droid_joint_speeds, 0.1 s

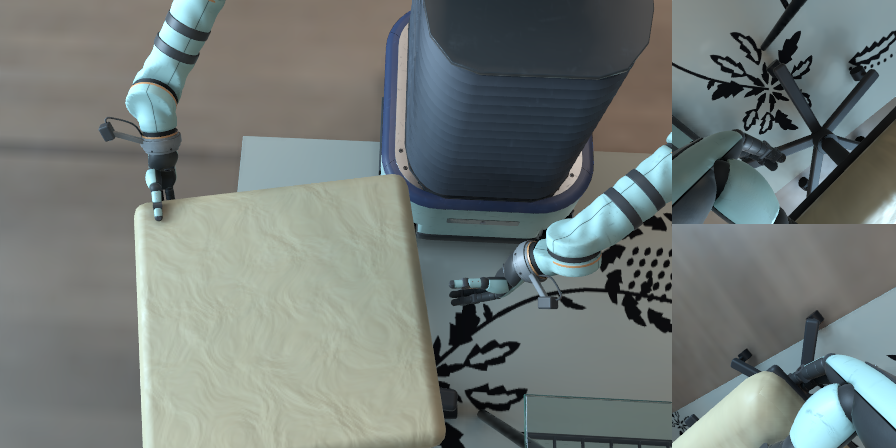R joints -6 37 12 62 -68 38 -107, 348 -560 440, 99 14 -10, -10 -2 -99, 58, tips 12 5 104, 18 77 107, 3 74 105. L joints 39 15 -50 70 70 -41 138, 448 -80 451, 17 -98 -14, 2 -14 99, 81, tips 13 7 104, 18 -86 105, 4 -86 105. Torso joints 80. Camera 845 -227 1807, -35 -3 -94, -6 100 -1

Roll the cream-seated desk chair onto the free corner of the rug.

[0.18, 0.10, -0.03, -0.25, -0.01, 0.15, -0.10, 0.47, 0.000, 0.000, 0.000, 0.000, 0.000, 0.000, 0.000, 0.000, 0.000, 0.33, -0.18, 0.15, -0.57, 0.30, 0.07, -0.26, 0.00, 0.000, 0.000, 0.000, 0.000, 0.000, 0.000, 0.000, 0.000, 0.000, 0.000]
